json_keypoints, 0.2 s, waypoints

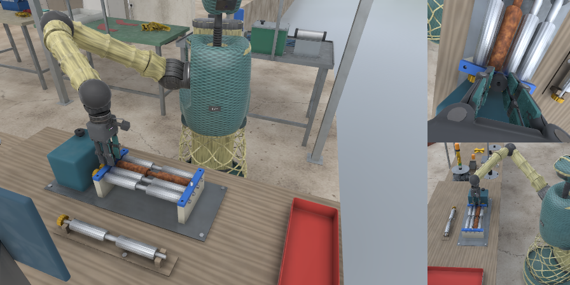R 670 -353 116, 0 0 -100, 97 -26 0, 29. Base. Camera 1387 -12 703, -81 1 -58, -1 100 4
{"arm": {"points": [669.8, -353.1, 235.9, 645.8, -347.0, 115.9, 693.2, -359.5, 115.8]}, "base": [0.0, 0.0, 0.000]}

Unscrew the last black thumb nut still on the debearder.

{"arm": {"points": [670.7, -354.3, 235.9, 661.9, -360.0, 115.9, 678.4, -348.7, 115.8]}}
